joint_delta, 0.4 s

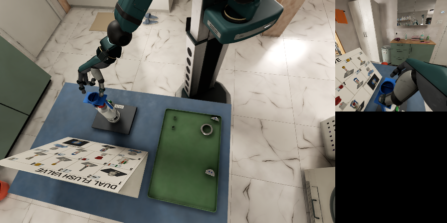R joints 85 37 97 -7 57, 159 -693 1100, 54 -40 -74, -60 -80 -1, 38, tips 15 11 125, 15 85 125, 6 43 74. Torso joints 733. Base. Camera 562 -524 1582, -39 10 -91, 41 91 -7

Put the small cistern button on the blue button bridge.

R464418613493433479t500511500i500485500m500500500 B500500500
